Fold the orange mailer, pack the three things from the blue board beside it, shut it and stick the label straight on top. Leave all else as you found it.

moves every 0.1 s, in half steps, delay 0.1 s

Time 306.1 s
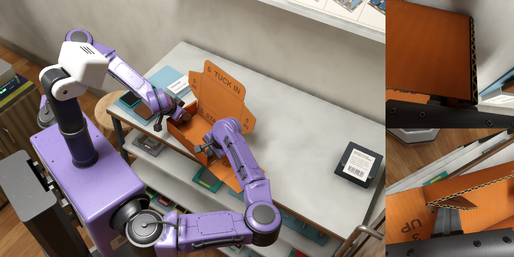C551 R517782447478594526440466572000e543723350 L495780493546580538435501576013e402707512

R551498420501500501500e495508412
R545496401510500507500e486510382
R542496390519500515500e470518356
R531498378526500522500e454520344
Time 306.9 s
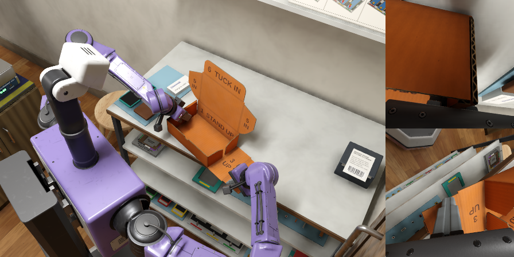C551 R532781413465583543446445564000e533728308 L495780493546580538435502576013e401707512

L497500503489500488500
R496500490503500503500 L497500503488500490500
L498500504488500490500
hold
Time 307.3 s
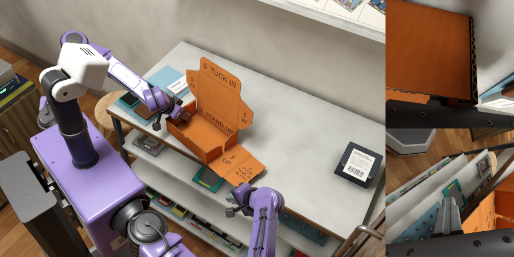C551 R530782402459576550451436559000e525728297 L495780493551579533435510576013e396709513

L500502500494500497500
hold
hold
R530502527
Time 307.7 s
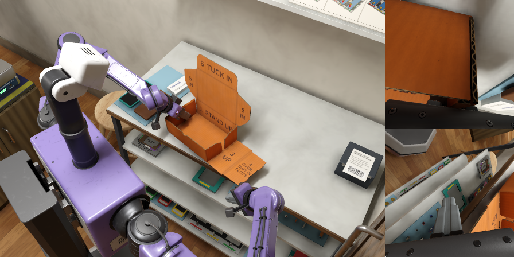C551 R530782402459577549451436559000e525728297 L495780493554578531436514575013e394711513

R562502555
R586504578
R587504583 L501502501499500501500
R574502571e545512581 L503502500503500506500
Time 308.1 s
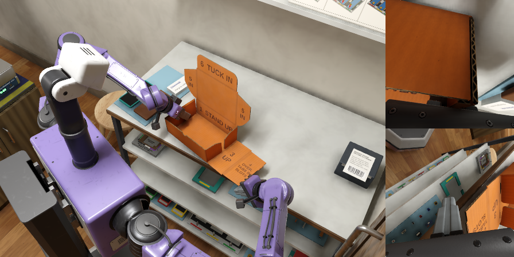C551 R538782409459577549451436558000e531728305 L494780493554578531436514575013e394711513

R553494557 L501502499510500510500
R524464543 L503502497515500513500
R497428538 L502502496515500513500
R473408541 L503500497511500509500
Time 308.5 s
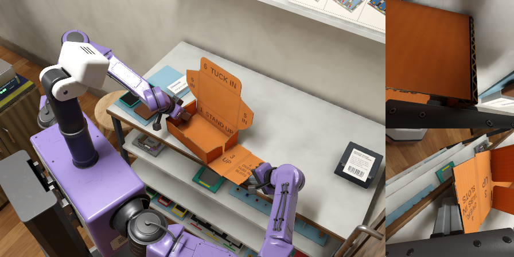C551 R548779421458577549451436559000e537730317 L495780493549580535435506576013e398708512

R459414549500500500540
R448438559500500500540e516486535
R445460567499500499540e515492543
R440482577498504486516
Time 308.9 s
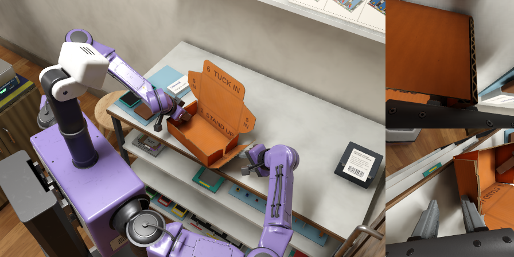C551 R541766430459577549450436559052e539725321 L495780493546580538435501576013e402707512

R439496584497508473500
R437506588496510460500
R442510584496510457500e513474578
R459516565497510459500e507474567
